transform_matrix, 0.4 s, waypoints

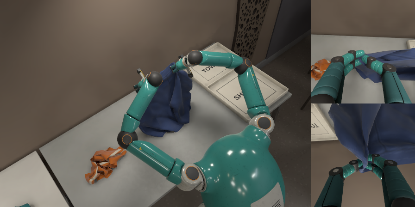R 603 -92 1188, 65 2 -76, -4 100 0, 0, tips 0 -6 142, 12 8 145, -12 8 145. L 607 137 1186, 65 1 -76, 2 -100 1, 0, tips 0 4 142, 12 -5 144, -12 -7 144. Base. Camera -383 630 2367, 55 -32 -77, -57 -82 -7
right matrix: -0.757 -0.037 0.653 0.603 -0.029 0.999 0.022 -0.092 -0.653 -0.002 -0.757 1.188; gripper: 0.000; thumb: 0.000 -0.006 0.142; index: 0.012 0.008 0.145; middle: -0.012 0.008 0.145
left matrix: 0.762 0.025 0.647 0.607 0.027 -1.000 0.006 0.137 0.647 0.012 -0.762 1.186; gripper: 0.000; thumb: 0.000 0.004 0.142; index: 0.012 -0.005 0.144; middle: -0.012 -0.007 0.144
base: 0.000 0.000 0.000

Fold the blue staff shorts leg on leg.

right matrix: -0.681 -0.021 0.732 0.587 -0.018 1.000 0.012 -0.093 -0.732 -0.005 -0.682 1.237; thumb: 0.000 0.012 0.132; index: 0.012 -0.008 0.137; middle: -0.012 -0.009 0.137
left matrix: 0.687 0.016 0.726 0.592 0.015 -1.000 0.008 0.138 0.726 0.005 -0.687 1.236; thumb: 0.000 -0.014 0.131; index: 0.012 0.009 0.137; middle: -0.012 0.008 0.137
